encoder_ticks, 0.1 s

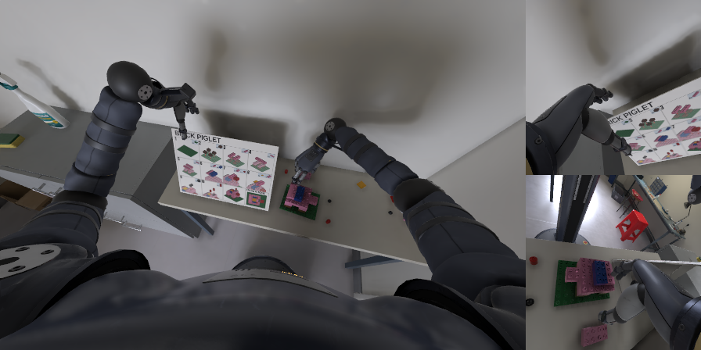R joints 51 24 -61 61 90 -92 -104, 506 -135 880, -1 -1 -100, -67 74 0, 76, tips 15 1 124, 23 92 125, 7 92 126, -10 40 66, -22 40 59. L joints 35 42 -17 117 40 -98 31, 535 282 1111, 0 0 -100, -100 0 0, 96, tips 15 12 123, 21 -106 124, 4 -106 125, -13 -107 122, -28 -104 102. Torso joints 811. Base. Camera 118 6 1507, 52 5 -85, 9 -100 0
2633,2319,1360,2743,3076,1004,870,76,15,1,124,23,92,125,7,92,126,-10,40,66,-22,40,59,2450,2531,1851,3382,2502,936,2396,96,15,12,123,21,-106,124,4,-106,125,-13,-107,122,-28,-104,102,811,0,0,2048

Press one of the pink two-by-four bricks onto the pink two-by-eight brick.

2610,2330,1404,2715,3067,1099,972,76,15,1,124,23,92,125,7,92,126,-10,40,66,-22,40,59,2449,2531,1851,3382,2502,937,2396,96,15,12,123,21,-106,124,4,-106,125,-13,-107,122,-28,-104,102,811,0,0,2048
